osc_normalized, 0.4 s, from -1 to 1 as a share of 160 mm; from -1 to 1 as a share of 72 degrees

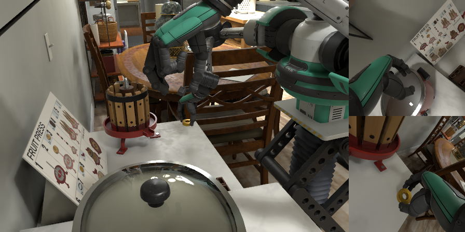R 365 -267 71, 0 1 -100, 36 -93 -1, 37, tips 15 21 124, 24 72 125, 6 74 125, -10 40 60, -21 39 54. L 536 312 429, -1 -1 -100, -96 27 0, 33, tips 15 -22 124, 23 -71 126, 6 -71 125, -10 -40 66, -22 -39 59. Base. Camera 649 781 591, -20 -89 -42, -97 23 -3

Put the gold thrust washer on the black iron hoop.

[0.315, -0.100, 0.593, -0.002, 0.002, 0.033, 0.55, 0.004, 0.028, -0.001, 0.000, 0.000, 0.000, 0.000, 0.000, 0.000, 0.001, 0.005, -0.009, -0.006, 0.007, -0.017, 0.000, 0.000, 0.000, 0.000, 0.000, 0.000, 0.30, 0.000, 0.000, 0.000, 0.000, 0.000, 0.000, 0.000, 0.000, 0.000, 0.000, 0.000, 0.000, 0.000, 0.000, 0.000, 0.000, 0.000, 0.000]
